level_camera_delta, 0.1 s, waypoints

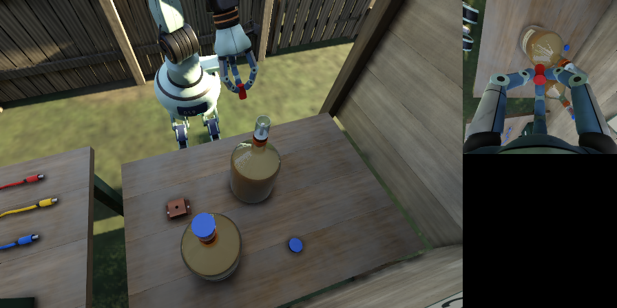R 27 418 481, 23 92 -32, 22 -37 -90, 18, tips 0 -17 146, 15 8 146, -14 8 146. Base. Camera 1497, 0 85 52, 100 0 0

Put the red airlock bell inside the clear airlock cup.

R508479486506500504485t500503498i496498497m504498497
